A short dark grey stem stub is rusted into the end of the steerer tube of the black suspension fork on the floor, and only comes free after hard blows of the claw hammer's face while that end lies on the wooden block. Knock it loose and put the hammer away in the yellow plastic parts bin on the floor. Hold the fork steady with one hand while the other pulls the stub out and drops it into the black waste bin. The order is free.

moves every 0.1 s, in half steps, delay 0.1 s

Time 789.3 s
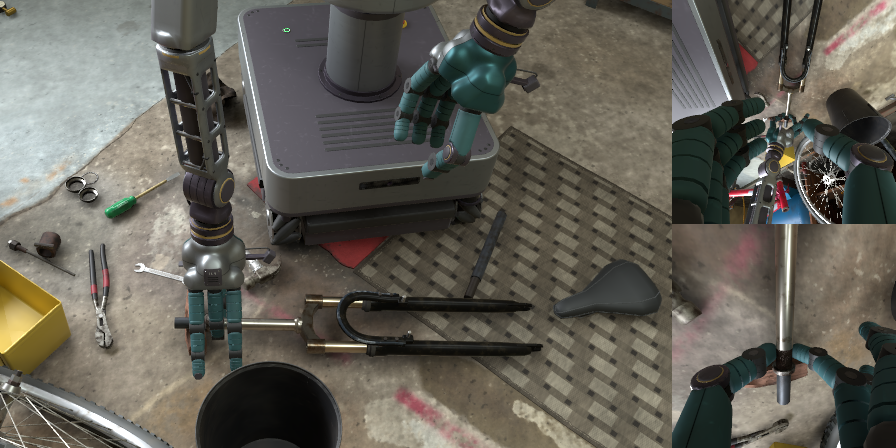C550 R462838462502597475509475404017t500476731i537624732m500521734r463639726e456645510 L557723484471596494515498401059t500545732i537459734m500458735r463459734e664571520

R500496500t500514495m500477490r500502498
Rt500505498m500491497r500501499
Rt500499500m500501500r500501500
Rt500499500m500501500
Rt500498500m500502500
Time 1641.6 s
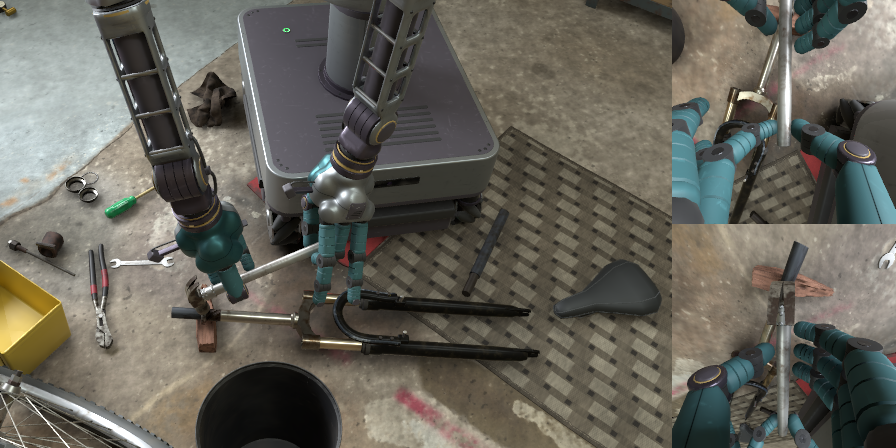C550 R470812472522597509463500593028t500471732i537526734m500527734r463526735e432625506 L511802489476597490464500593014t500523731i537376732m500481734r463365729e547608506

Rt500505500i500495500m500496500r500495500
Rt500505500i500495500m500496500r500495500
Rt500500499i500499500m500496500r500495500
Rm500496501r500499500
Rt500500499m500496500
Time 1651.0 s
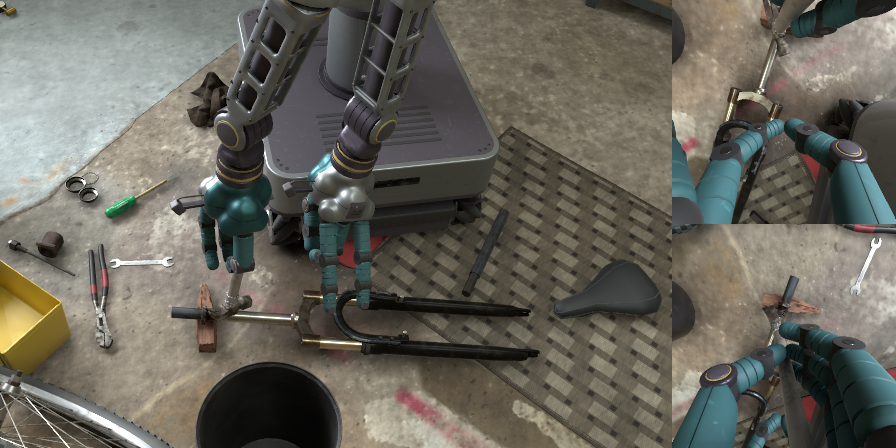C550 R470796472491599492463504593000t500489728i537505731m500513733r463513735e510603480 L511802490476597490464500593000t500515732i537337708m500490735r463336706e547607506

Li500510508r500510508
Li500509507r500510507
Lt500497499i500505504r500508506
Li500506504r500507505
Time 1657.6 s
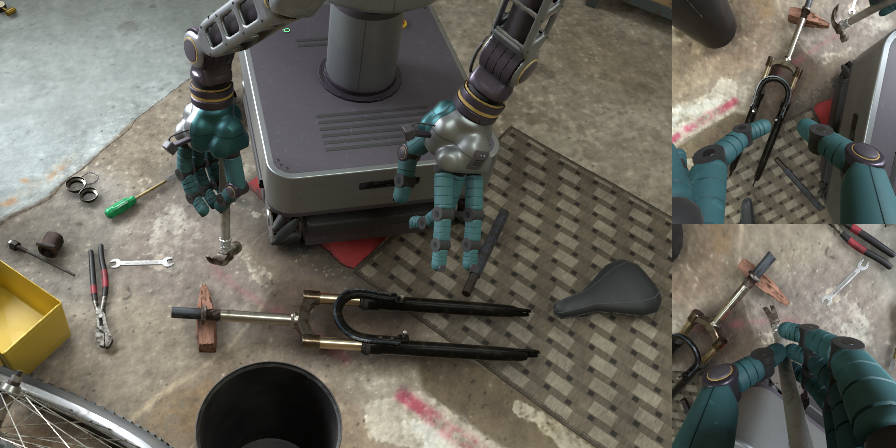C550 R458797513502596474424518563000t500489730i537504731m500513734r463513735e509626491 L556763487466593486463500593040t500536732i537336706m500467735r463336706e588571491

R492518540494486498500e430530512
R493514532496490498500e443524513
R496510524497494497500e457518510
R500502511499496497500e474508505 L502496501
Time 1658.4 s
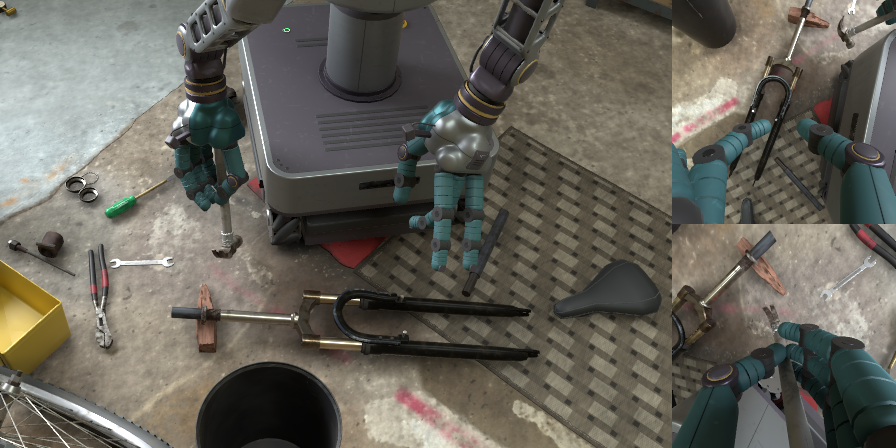C550 R456803522506595470417522552000t500489730i537504731m500513734r463513735e492633494 L556763487466593486463500593040t500536732i537336706m500467735r463336706e589571491

R491504511492498494500e451520514
R480512522483496489500e407538533
R474518532479494487500e379550548
R474516531477494486500e380548557 L499496502
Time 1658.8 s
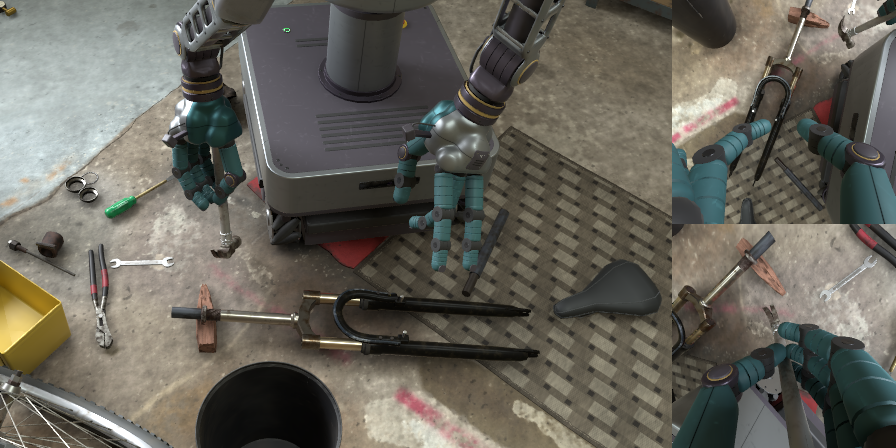C550 R454804524509594466417526550000t500489730i537504731m500513734r463513735e484636496 L556763487466593486463500593040t500536732i537336706m500467735r463336706e589571490

R476518531479494487500e383546564
R476516533480494485500e383542575 L500498500499500502500
R474516531480494485500e382538583
R474516532479494487500e384536593
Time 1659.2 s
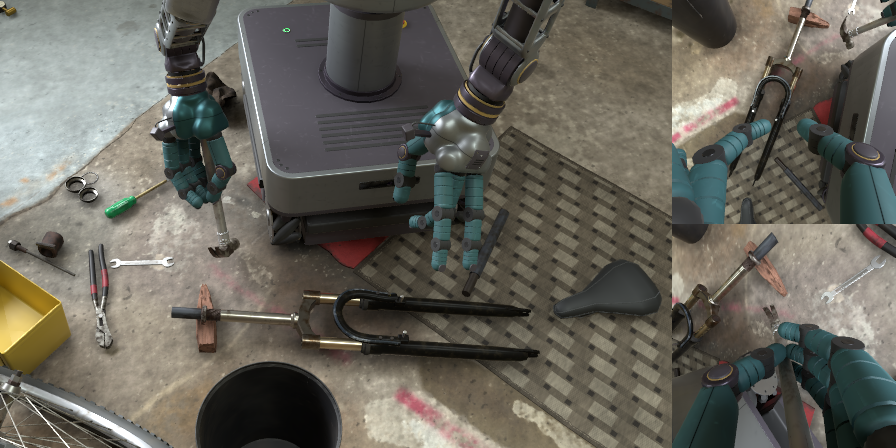C550 R449809529518587454418539542000t500489730i537504731m500513734r463513735e461645508 L556763487466593486463500593040t500536732i537336706m500467735r463336706e589571491

R474516531479494487500e389532602
R476516531479494487500r500481491e400530608
R479512526483496489500e417522598
R483506521488496493500e440516579
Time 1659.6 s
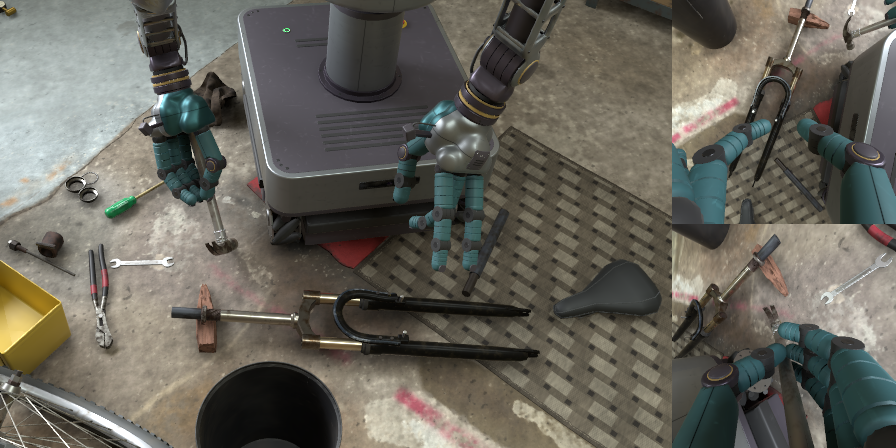C550 R444814534528578444420551532000t500489730i537504731m500513734r463513735e440651528 L556763487465593486463500593040t500536732i537336706m500467735r463336706e590571491

R489498511493498495500e467506545
Re486502518
hold
R500494500
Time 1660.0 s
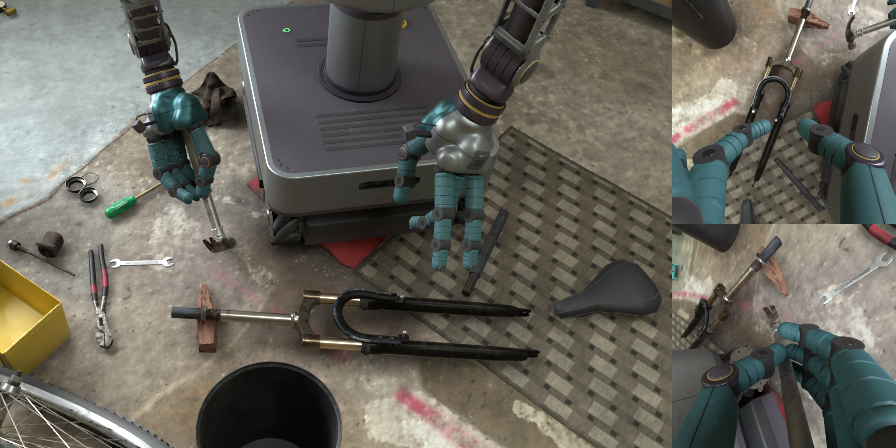C550 R442815537532574441421555527000t500489730i537504731m500513734r463513735e432653538 L556763487465593486463500593040t500536732i537336706m500467735r463336706e590572491

hold
hold
R500494500496500498500
hold
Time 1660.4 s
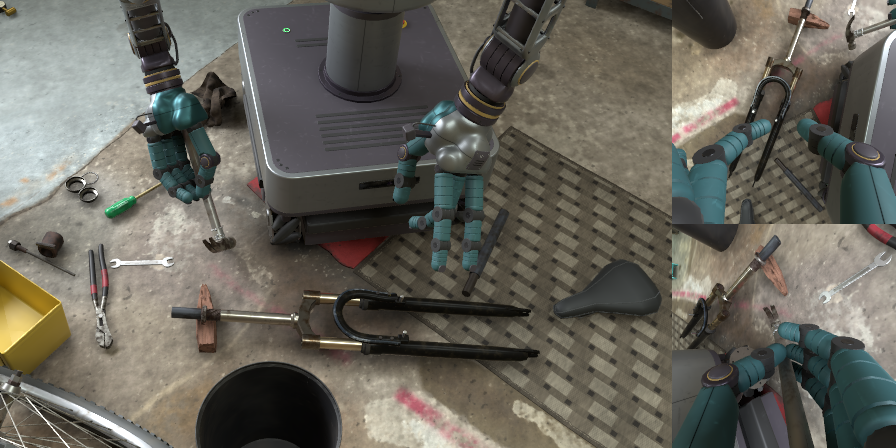C550 R442815537531575441421555528000t500489730i537504731m500513734r463513735e432653538 L556763487465593486463500593040t500536732i537336706m500467735r463336706e590572491

hold
R501496503 L499496502
R499500502e493502512
R499500502e493502512
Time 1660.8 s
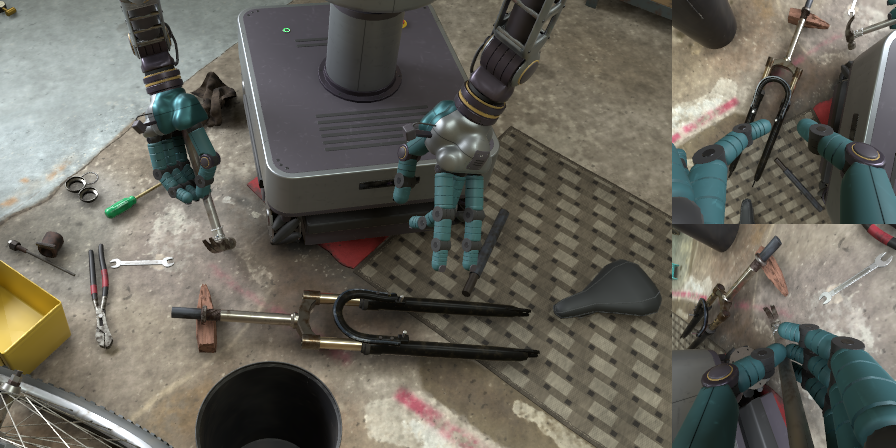C550 R442816537531574441421555528000t500489730i537504731m500513734r463513735e432653538 L556763487465593486463500593040t500536732i537336706m500467735r463336706e590572491

Re496502509
hold
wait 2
R502498501
R502502501e495502513
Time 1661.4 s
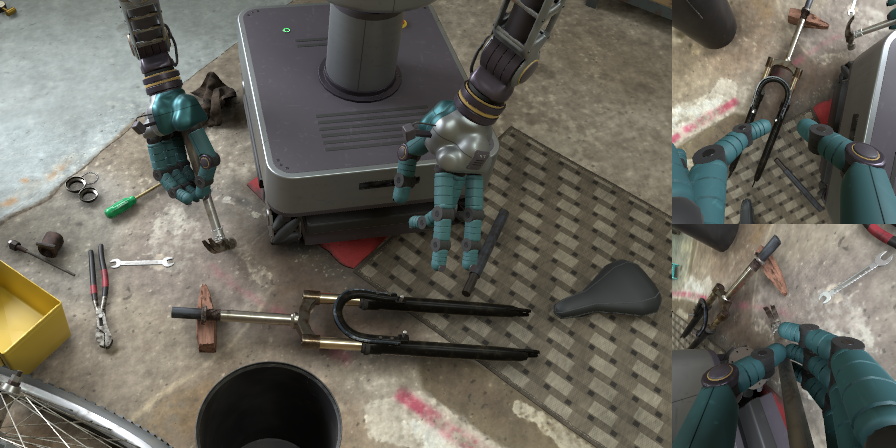C550 R442816537531574441421555527000t500489730i537504731m500513734r463513735e431654539 L556763487465593486463500593040t500536732i537336706m500467735r463336706e589572491

R502502501e493502512
Rt500513494i500499500m500490497r500487495e495500507
R500498500
hold
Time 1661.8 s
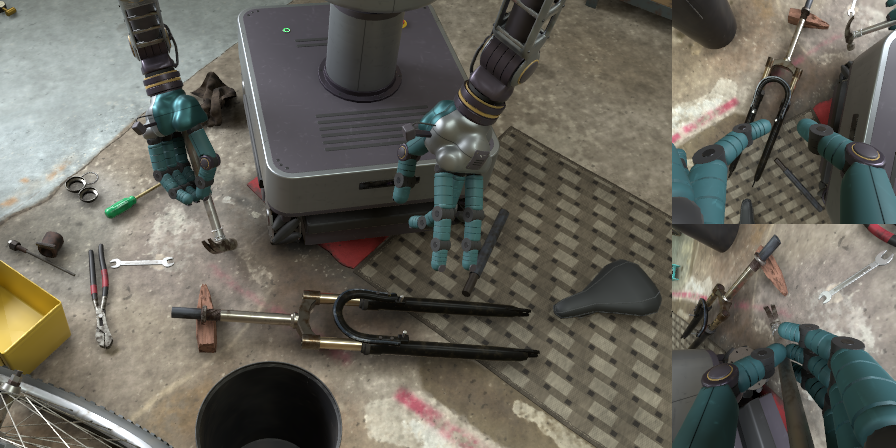C550 R442817537532574440422556527000t500490729i537504731m500513734r463513735e430654541 L556763487465593486463500593040t500536732i537336706m500467735r463336706e589572491

hold
hold
R503482499497500501500e484486496
R504468500494500504500e468474498
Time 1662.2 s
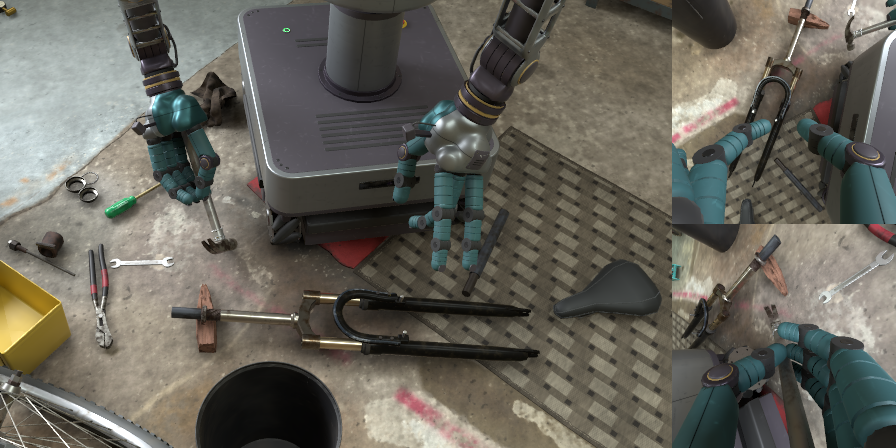C550 R442817537532573440422556527000t500490729i537503731m500513734r463513736e430654541 L556763487465593486463500593040t500536732i537336706m500467735r463336706e589572491

R504462500491500507500e464472503
R507466499489498506500e469482511
R508476497486498507500e472494527
R510484496483498510500e472500542
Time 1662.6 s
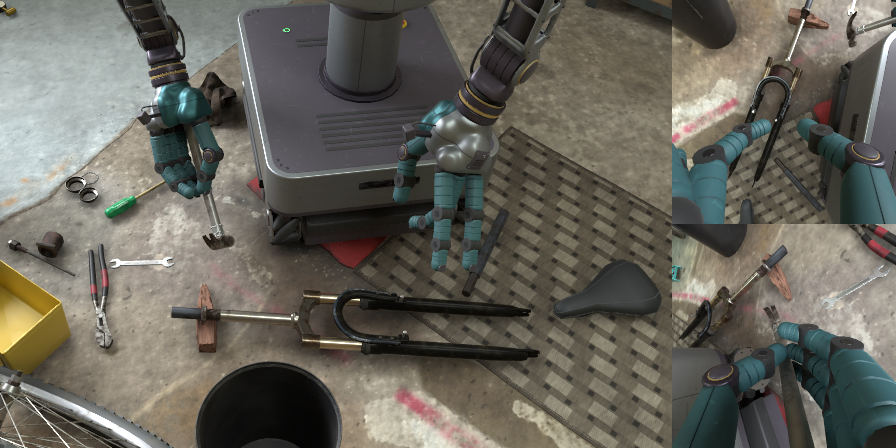C550 R443811537527573437418552525000t500490729i537503731m500513734r463514736e424649541 L556763487465593486463500593040t500536732i537336706m500467735r463336706e590571491

R510488497480498511500e475506557
R508488497479496513500e475508561
R508488497479496513500e479508563
R510488497479498513500e482508564
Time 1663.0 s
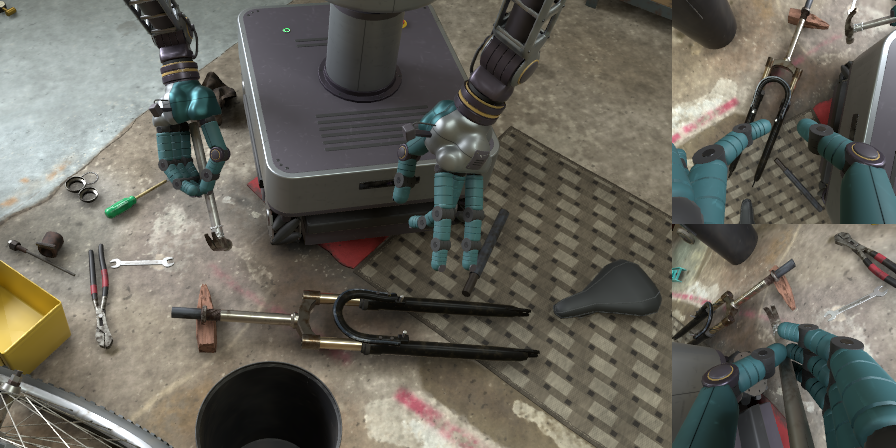C550 R445810536521568430412545518000t500490729i537503731m500513734r463514736e418650549 L556763487465593486463500593040t500536732i537336706m500467735r463336706e590571491

R510488497480498511500e489512565
R510488497482498512500e498518553
R510488497481498514500e512522539
R512488496481498514500e521526532
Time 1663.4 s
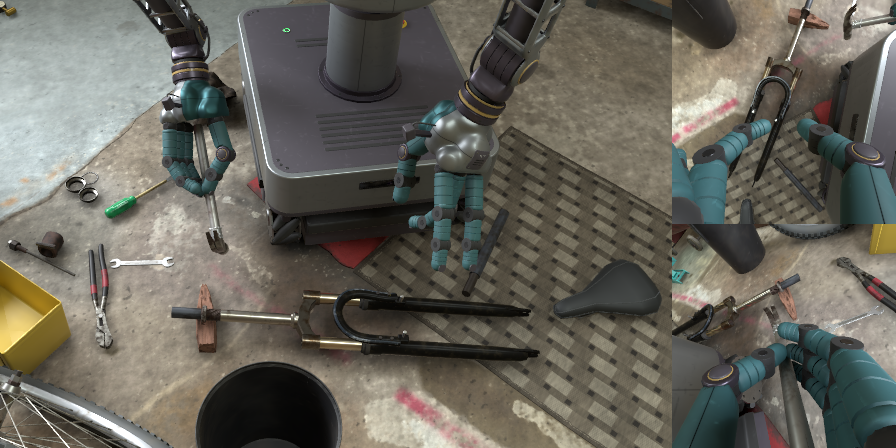C550 R446808535515562423408537512000t500490729i537503731m500513734r463514736e416652560 L556763487465593486463500593040t500536732i537336706m500467735r463336706e590572491

R512490498481498514500e524528536
R508490497481498514500e517524548
R510492497483498510500e505516561
R505490498486500507500t500513494i500499500r500484494e496508568
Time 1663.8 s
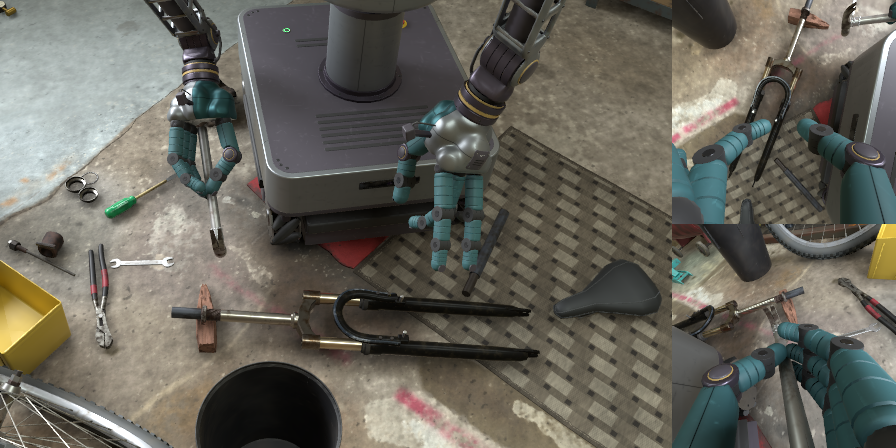C550 R448807534510555417404528507000t500490729i537503731m500513734r463514736e419657566 L556763487465593486463500593040t500536732i537336706m500467735r463336706e589572491

R504492502492500503500e496504548
R501492503e498500521
Re502502505
hold
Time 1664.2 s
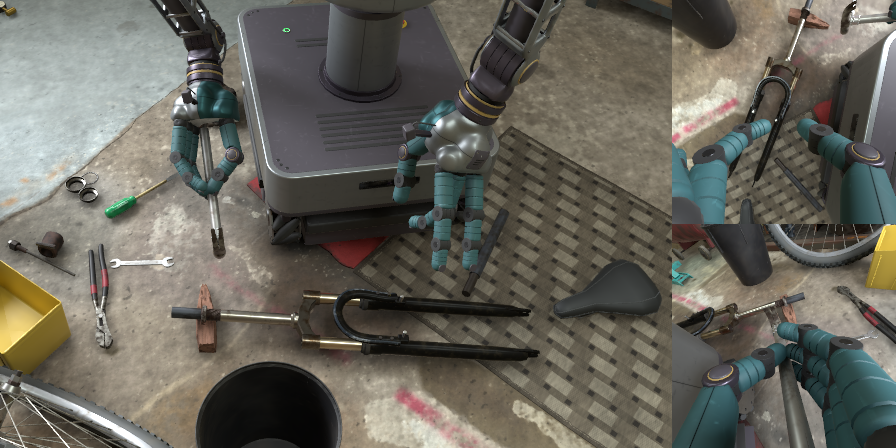C550 R449807534508553416403525506000t500490730i537502731m500513734r463514736e418657575 L556763487465593486463500593040t500536732i537336706m500467735r463336706e590572491

hold
R495482485496498500500
R489470469494496500500
R481462456
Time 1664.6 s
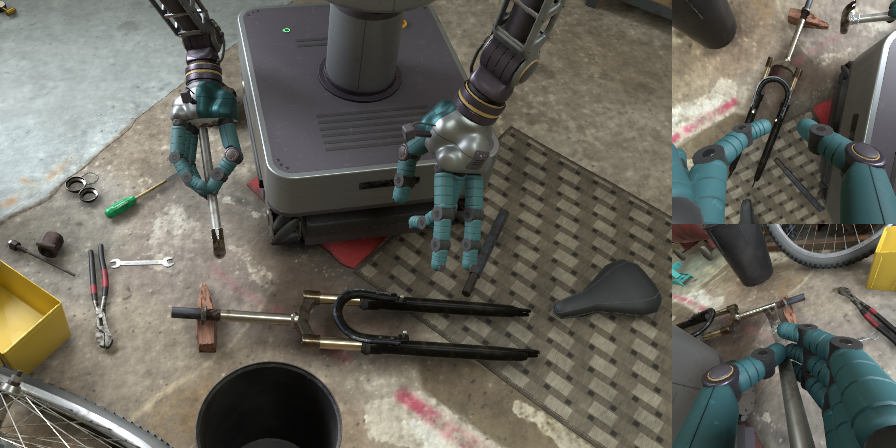C550 R448805532509552415403525505000t500490730i537502731m500513734r463514736e417657574 L556763487465593486463500593040t500536732i537336706m500467735r463336706e590572491

R482462454494496498500
R483462452494494498500
R485464453
R488468450494496500500
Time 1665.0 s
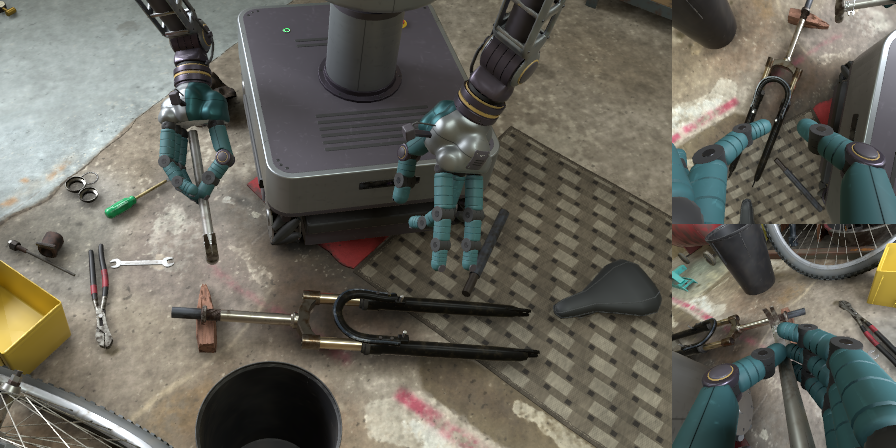C550 R445799522512552415403525502000t500490730i537502731m500513734r463514737e412650567 L556763487465593486463500593040t500536732i537336706m500467735r463336706e590572491

R493474449494496500500
R494478446
R499482445
R501486444
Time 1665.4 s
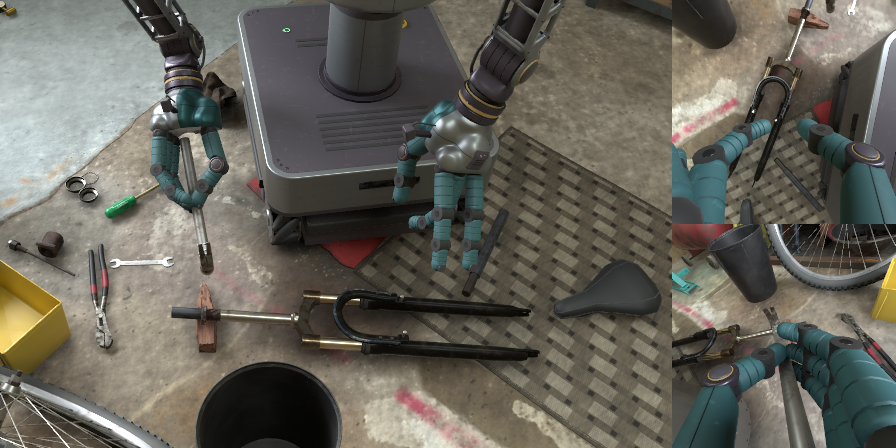C550 R443795511513551415403525500000t500490730i537502731m500513734r463514737e409645560 L556763487465593486463500593040t500536732i537336706m500467735r463336706e590572491

R504490443
R505490441
R505490441
R505490441e511492463
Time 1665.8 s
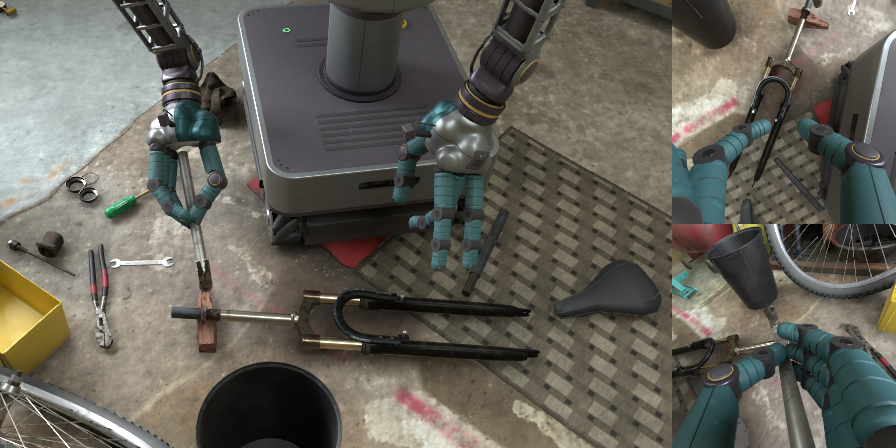C550 R444794499513551415403525500000t500490730i537502731m500513734r463514737e409643554 L556763487465593486463500593040t500536732i537336706m500467735r463336706e589571491

R503492445e514494465
R506502455e517502479
R504514469e521514496
R504520484e524522505
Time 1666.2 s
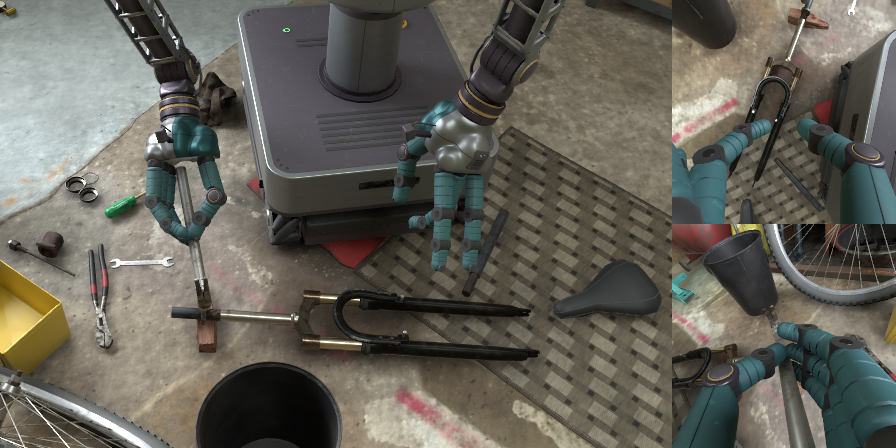C550 R445795489513551415403526500000t500490730i537502731m500513734r463514737e411642547 L556763487465593486463500593040t500536732i537336706m500467735r463336706e589571491

R500516494e520520510
R502508501e511510509
Re504504506
hold
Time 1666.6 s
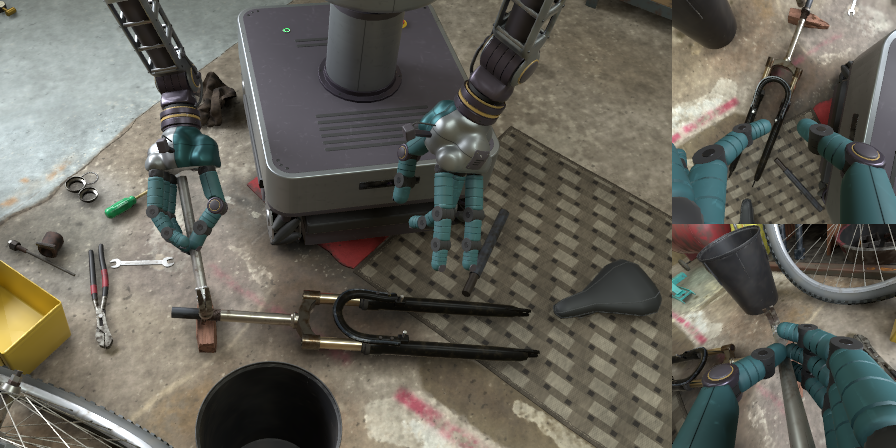C550 R445799487514551415403526500000t500490730i537502731m500513734r463514737e415646547 L556763487465593486463500593040t500536732i537336706m500467735r463336706e589571491

hold
hold
R497498503
R494504504
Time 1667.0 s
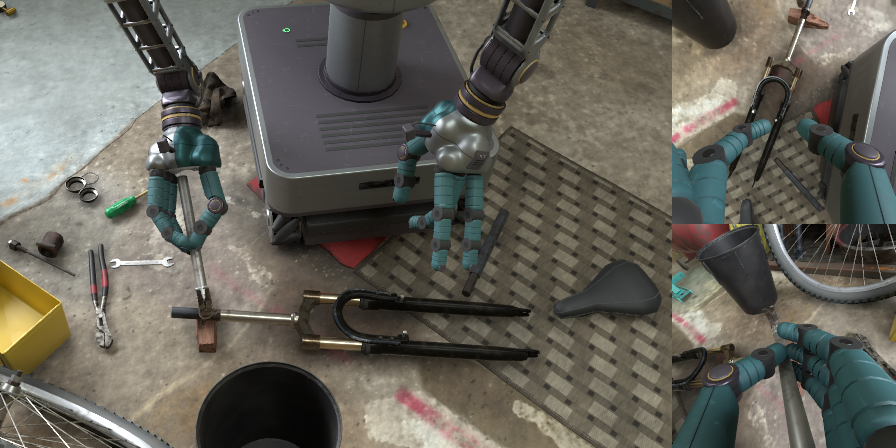C550 R445799487513551415403525500000t500490730i537502731m500513734r463514737e414646547 L556763487465593486463500593040t500536732i537336706m500467735r463336706e589571491

R493506506
R498504506
hold
hold
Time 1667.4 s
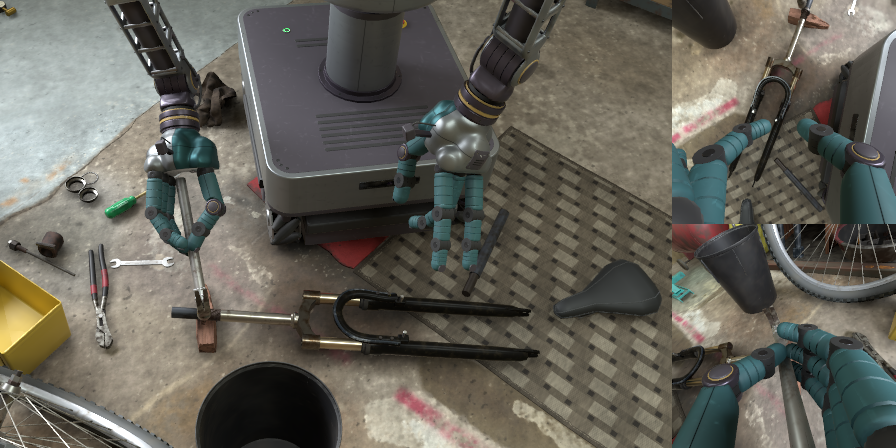C550 R444801488513550415403526500000t500490730i537502731m500513734r463514737e416648549 L556763487465593486463500593040t500536732i537336706m500467735r463336706e589571491

hold
hold
hold
R499496502
R499500502
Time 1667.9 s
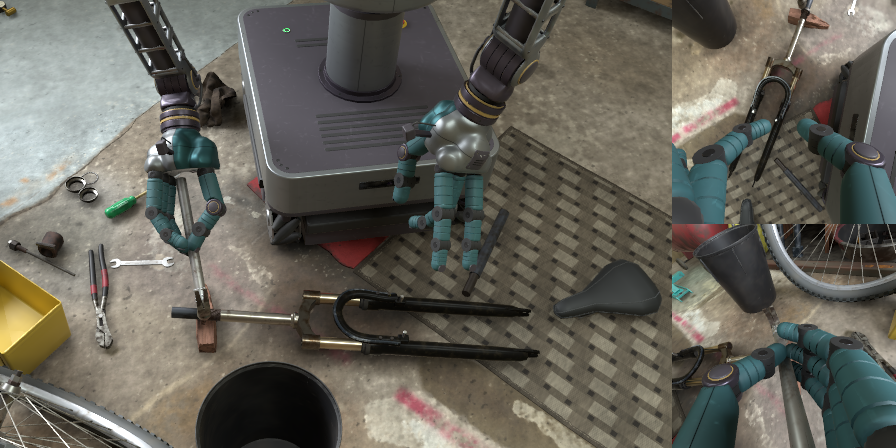C550 R444801488513551415403525500000t500490730i537502731m500513734r463514737e416648549 L556763487465593486463500593040t500536732i537336706m500467735r463336706e589571491

R500502504
R500502504
R500502506
R500502504
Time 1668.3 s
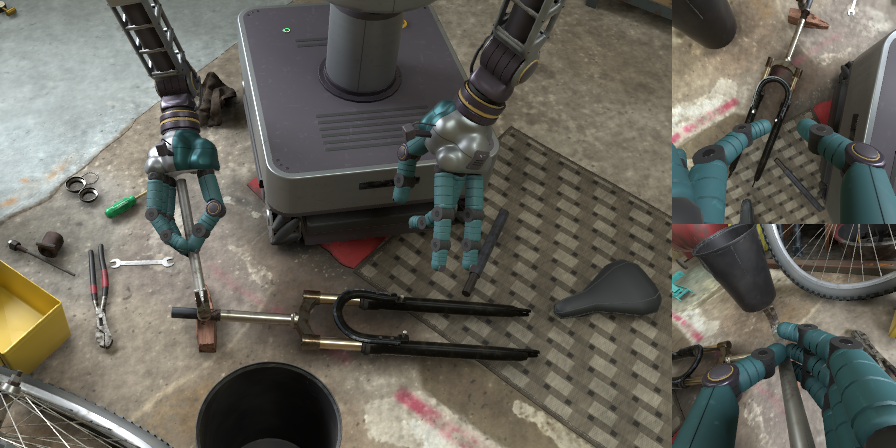C550 R444802488513550415403526500000t500490730i537502731m500513734r463514737e417649550 L556763487465593486463500593040t500536732i537336706m500467735r463336706e589571491

R500504504
R498504504
R500504506
R502492501
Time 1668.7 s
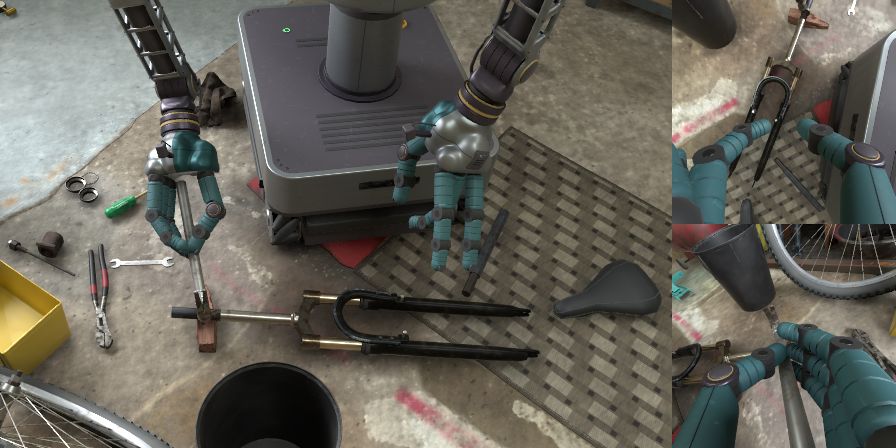C550 R444804489514550414403526500000t500490730i537502731m500513734r463513736e418651551 L556763487465593486463500593040t500536732i537336706m500467735r463336706e589571491

hold
R501490498
hold
hold
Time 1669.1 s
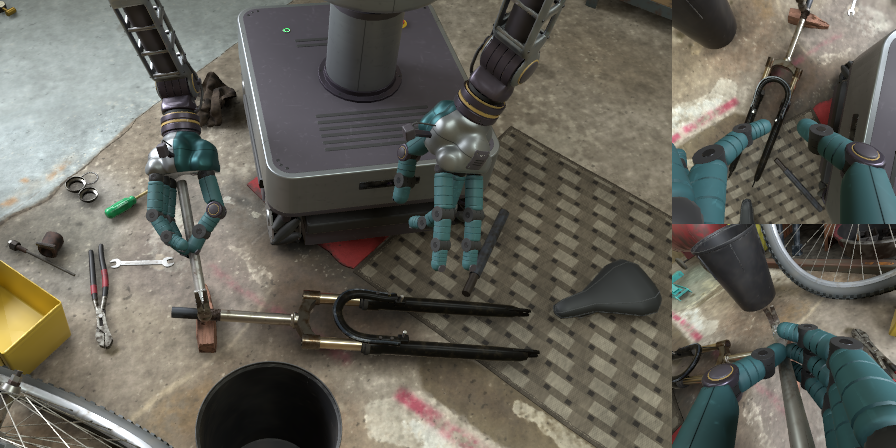C550 R444804489513550415403526500000t500490730i537502731m500513734r463513737e418650551 L556763487465593486463500593040t500536732i537336706m500467735r463336706e589571491

hold
R499472502492500499500
R500448504482500497500
R498422504474500494500
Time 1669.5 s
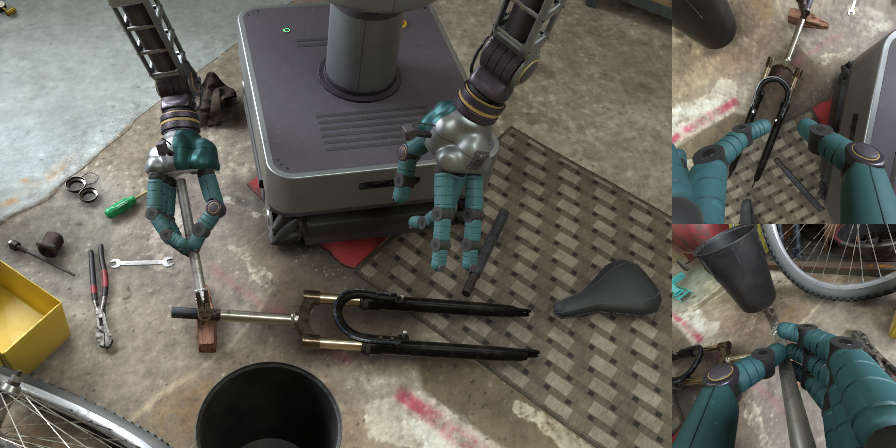C550 R444801489513548413403526500000t500490730i537502731m500513734r463513737e417650551 L556763487465593486463500593040t500536732i537336706m500467735r463336706e589571491

R500408504467500491500
R497398501463500491500
R501396503461498490500t500516492e498508527
R499400502461498490500t500515493i500499500m500496499r500482493e504512523
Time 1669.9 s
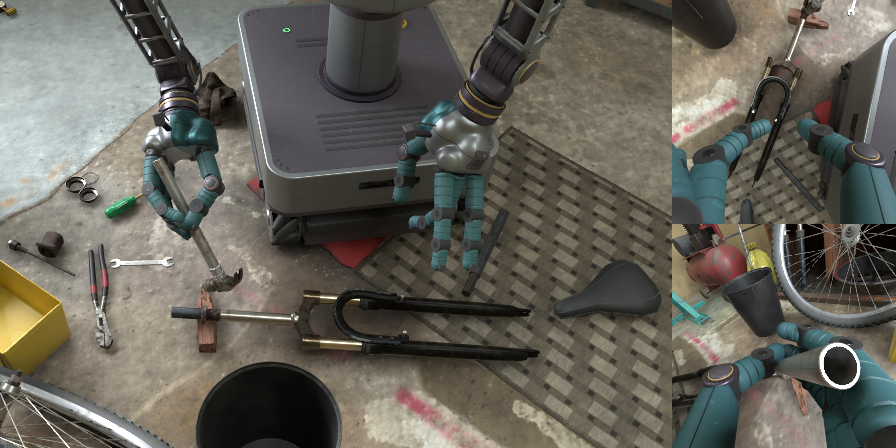C550 R444783489514531406404529495000t500489730i537502731m500509733r463513736e413648555 L556763487465593486463500593040t500536732i537336706m500467735r463336706e590572491

R502410505463498489500m500490496r500492496e507514525
R501426503469500492500r500499499
R499438502474500494500t500514493m500488496
R502452501478498495500
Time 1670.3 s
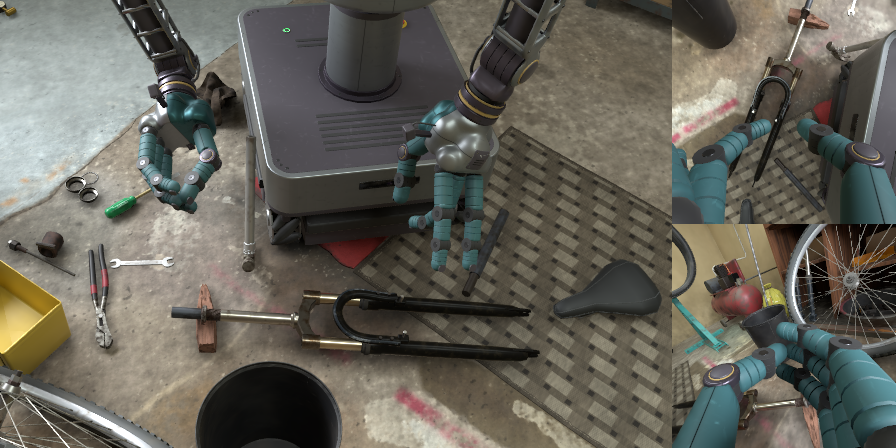C550 R444765489516511402406532489000t500491730i537501731m500513734r463499730e411647558 L556763487465593486463500593040t500536732i537336706m500467735r463336706e590571491

R501464503482498497500
R501480503
Rt500512494m500489496r500501501
Rt500506497i500503501m500492498r500504502
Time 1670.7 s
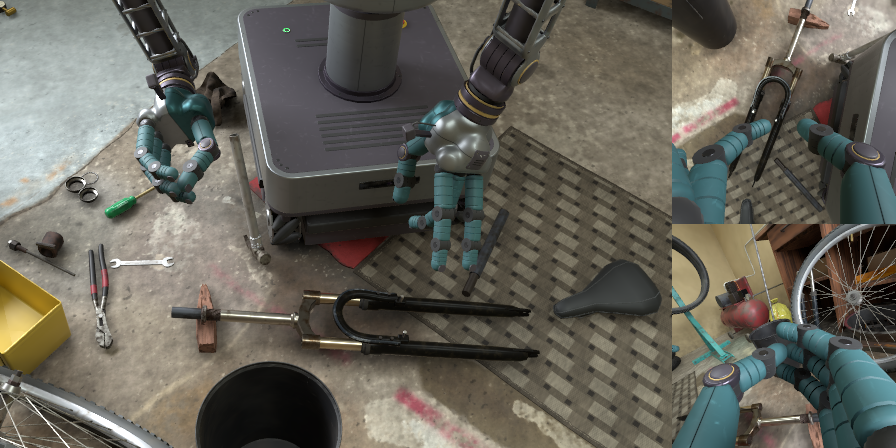C550 R444758490517502401407532485000t500491730i537501731m500513734r463499730e411648560 L556763487465593486463500593040t500536732i537336706m500467735r463336706e589572491

Rt500500499i500506502m500496499r500506503
Rt500496501i500508503m500498500r500507503
R502496501
Rm500499500
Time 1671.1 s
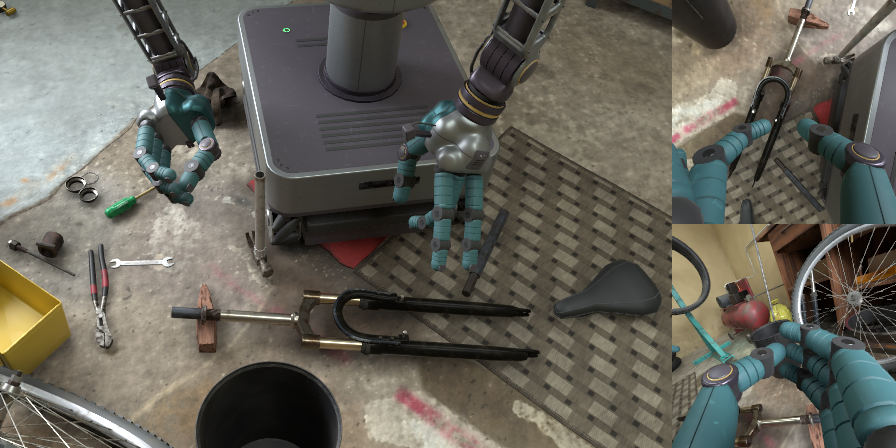C550 R444759490517501401407532485000t500487731i537507733m500513735r463505733e411649561 L556763487465593486463500593040t500536732i537336706m500467735r463336706e589572491

Rt500502499i500500501m500498499r500501500
Rt500509496i500496499m500494498r500496499
R499526502510500502500t500516492i500492497m500490496r500493497
R501614503542500509500t500513494i500494497m500492497r500494498e508500480
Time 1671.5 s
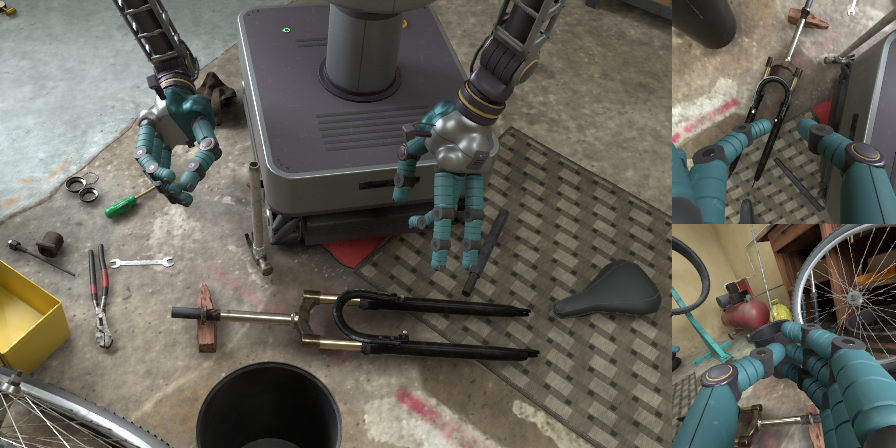C550 R444759490517501401407532485000t500488730i537507734m500512735r463505733e411649561 L556763487465593486463500593040t500536732i537336706m500467735r463336706e589572491

R501696503569500515500t500505497i500499499m500495498r500500499e519500458
R504726495579500519500t500499500i500505502m500498499r500505502e533504440
R504720491579500519500t500496501i500506503m500499500r500507503e544506429
R503636493555502514500t500496501i500505502
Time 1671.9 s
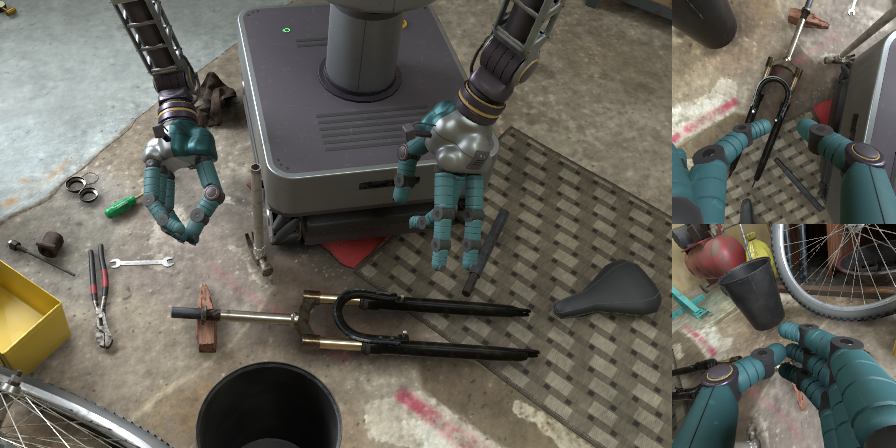C550 R444798489516541410404528496000t500489730i537505732m500513735r463504732e417652556 L556763487465593486463500593040t500536732i537336706m500467735r463336706e589572491

R499476508506504502500
R492342520464506494500t500501500i500500499m500498499r500499500
R491298518444502488500t500509496i500496498m500494497r500495497
R498312504439498486500t500516493i500492497m500490496r500492496e472492536
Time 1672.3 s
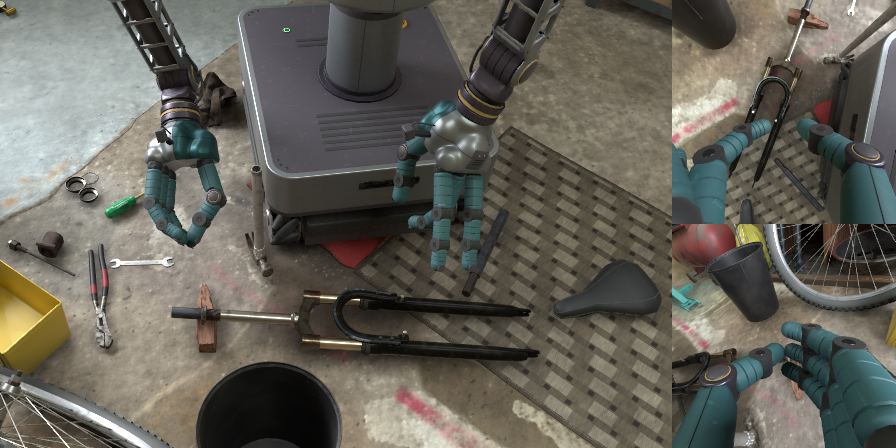C550 R444791491513539409404527498000t500486730i537508733m500513735r463507734e416650554 L556763487465593486463500593040t500536732i537336706m500467735r463336706e589571491

R501350498443498485500t500515493e500514532 L500498500
R502388496453498487500t500508497i500498500m500494498r500499500e514524529
R500426496464498492500t500501499i500504502m500496499r500504502
R502454496474498494500t500495501i500507503m500499500r500507503
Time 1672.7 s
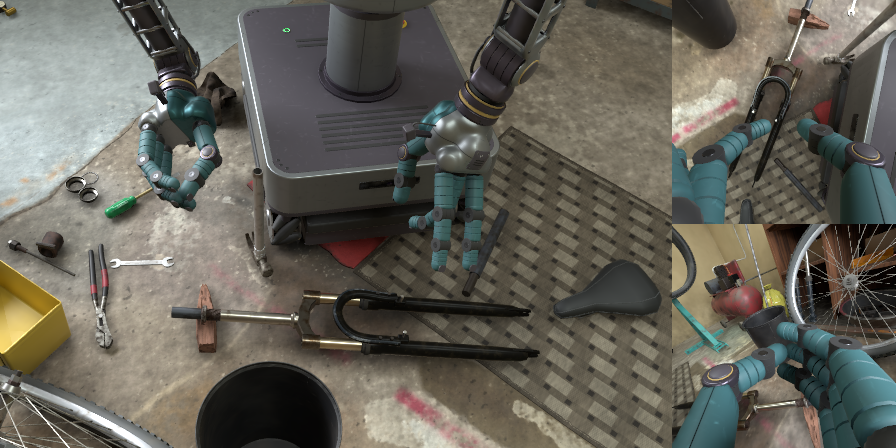C550 R444763490516510402406532488000t500490729i537502731m500513735r463501731e410646558 L556763487465593486463500593040t500536732i537336706m500467735r463336706e590572491

R503476499t500495501m500499500
hold
Rt500503499i500499500m500497499r500499500
Rt500511496i500495498m500493497r500495498
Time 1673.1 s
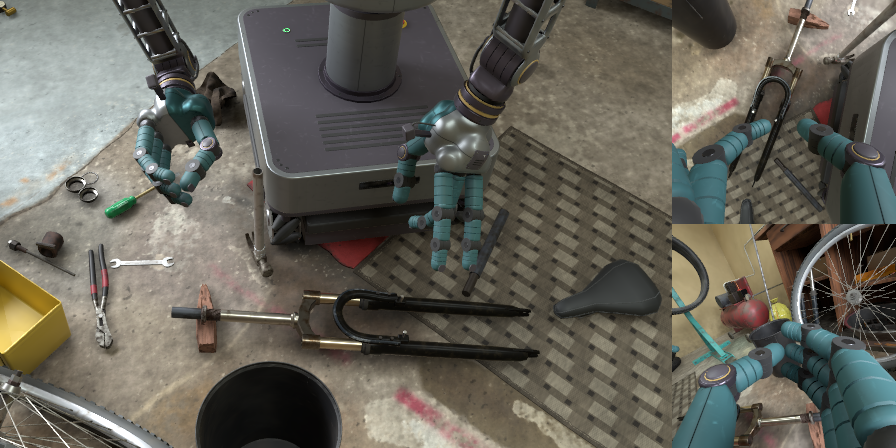C550 R444759490516502401407533485000t500486730i537508734m500513735r463507734e411648560 L556763487465593486463500593040t500536732i537336706m500467735r463336706e589572491

Rt500516493i500492497m500490496r500492497
R498494499500502500500t500513493i500495497m500492496r500495497
R493496495505504498500t500500497i500506500m500501498r500506500
R485498489514508493500t500482501i500518502m500511499r500518502
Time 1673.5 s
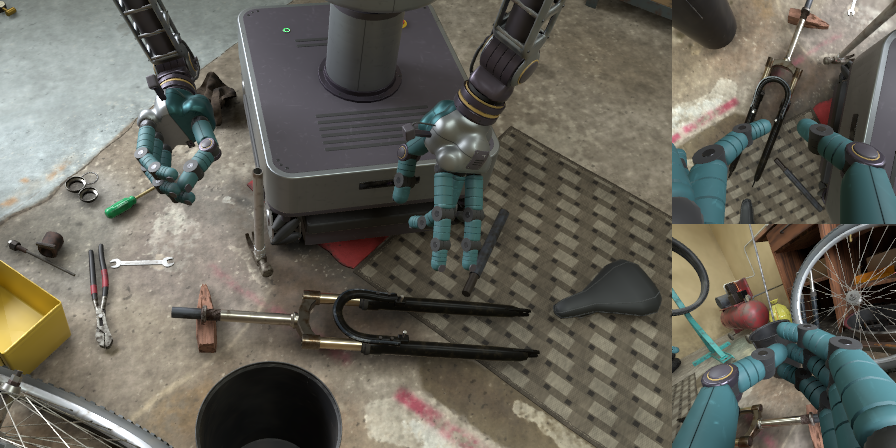C550 R444759489516502401407533486000t500491728i537501731m500514735r463500731e412649561 L556763487465593486463500593040t500536732i537336706m500467735r463336706e589572491

R478500485522514489500t500479503i500518502m500518501r500528504
R473500482526516489500t500476504i500520502m500518502r500524503
R472498480529516488500i500515502m500511501
R470498479529516488500t500492501
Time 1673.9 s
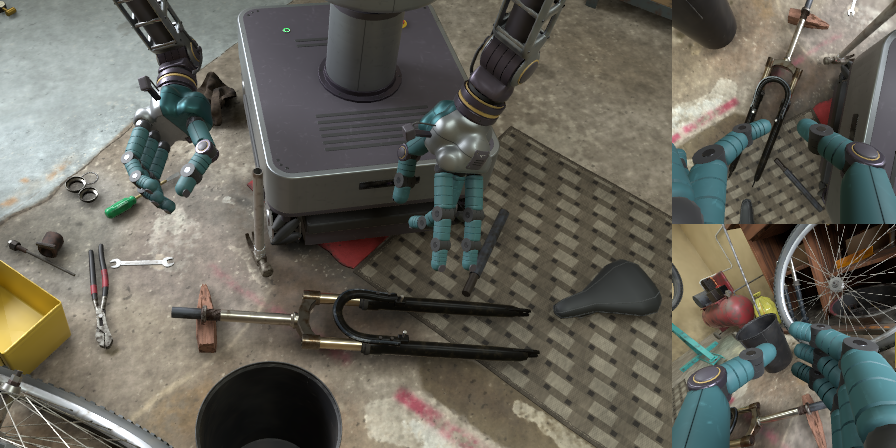C550 R439760486506516401409541501032t500470731i537523733m500530735r463527734e405641558 L556763487465593486463500593040t500536732i537336706m500467735r463336706e589572491

R470498477529516486500t500497501
R470500479529516486500m500499500
R470500479529516488500t500501500m500499500
R471502482529516488500t500501500 L497494501500502500500
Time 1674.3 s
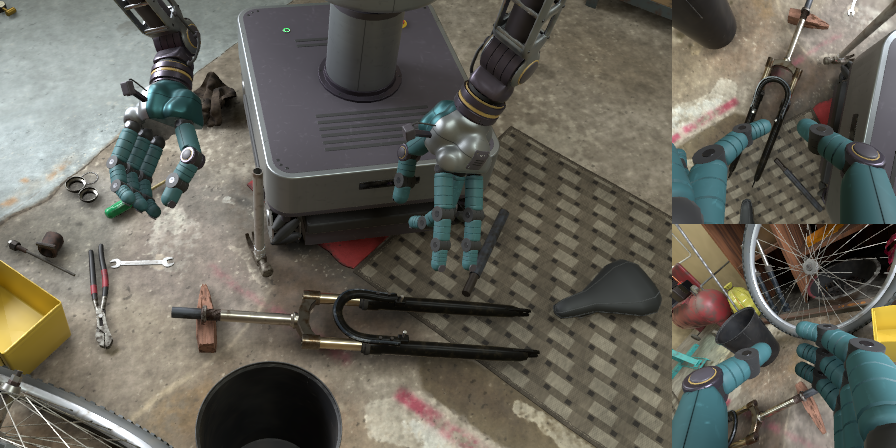C550 R432762482496536407415547522039t500465732i537530735m500532735r463531735e396628552 L556763487465593486463500593040t500536732i537336706m500467735r463336706e590572491

R472502484529516488500 L485488505499510497500
R475502488529516486500t500501500m500499500 L469480507498518495500
R477502493529516486500 L451472510497526492500
R478504495529518486500 L441468513496532490500
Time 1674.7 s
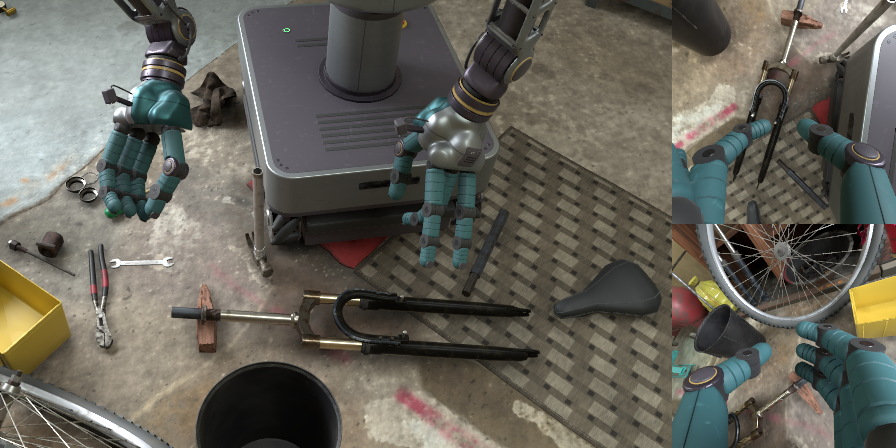C550 R426764479489555417423549542037t500466732i537530735m500531735r463531735e391616546 L552761488466593488471502596040t500536732i537336706m500467735r463336706e585569490

R477506499529518488500 L436466515496534490500e402460507
R478506500529516488500 L436464515496536490500
R478506500531516487500 L436464515497536490500
R481504499529516488500 L438466514497534490500
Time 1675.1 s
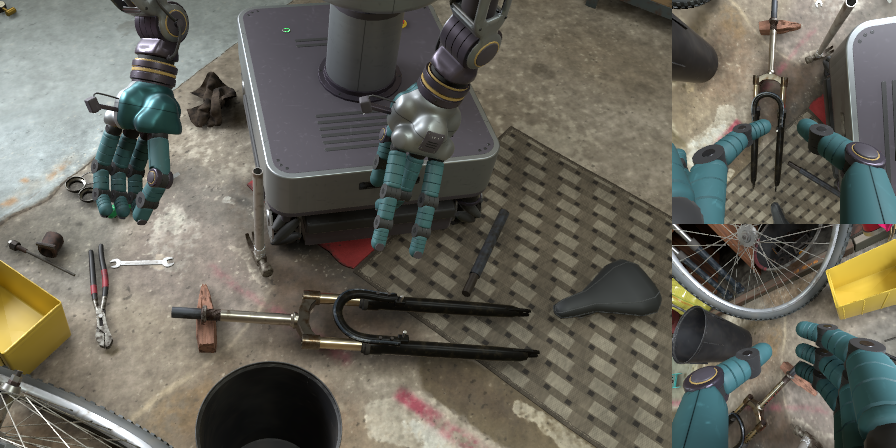C550 R422766480486571431434545560036t500466732i537530735m500531735r463531735e388604540 L539755491470595493496506600040t500536732i537336706m500467735r463336706e566562492

R486502498523512492500 L454476512499524493500
R489502500518508494500 L468484511500516496500
R497502503513506495500e524474447 L477488508500514496500
R500506506513506495500e553468403 L475488507499514497500e479492504
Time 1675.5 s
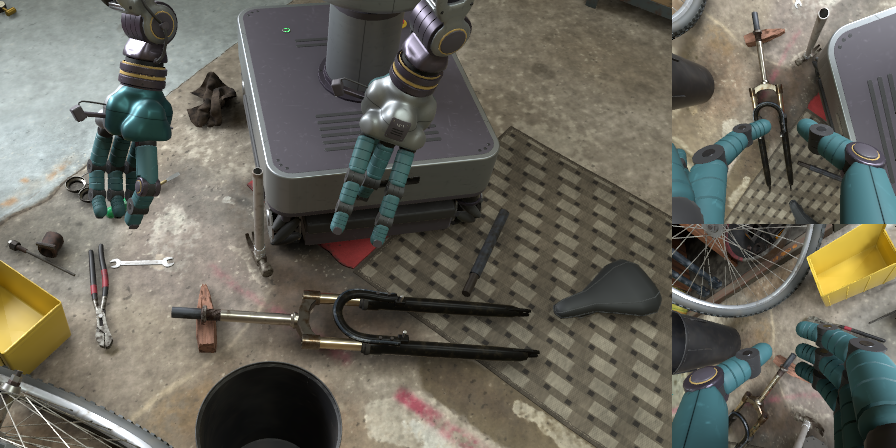C550 R419768480486581444443540572036t500466732i537530735m500531735r463531735e389595533 L530751493474596496512507599040t500536732i537336706m500467735r463336706e551556495

R494502504512506496500e583462370 L475490507499514497500e481492510
R494504504514508497500e605468359 L479492509499512497500e480496507
R496506509514506497500e623478362 L481494510499510497500e477498508
R494502504513506499500e638486369 L481494510499508497500e477500508
